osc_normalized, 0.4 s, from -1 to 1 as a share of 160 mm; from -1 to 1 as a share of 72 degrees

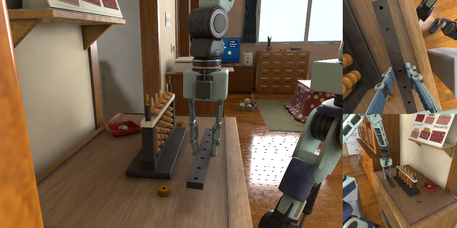R 445 -142 79, 0 -1 -100, -69 72 -1, 32. Base. Camera 846 346 339, -51 -81 -27, -84 54 -2

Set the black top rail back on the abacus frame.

[-0.022, -0.350, 0.491, 0.004, 0.000, 0.018, 0.65, 0.000, 0.000, 0.000]
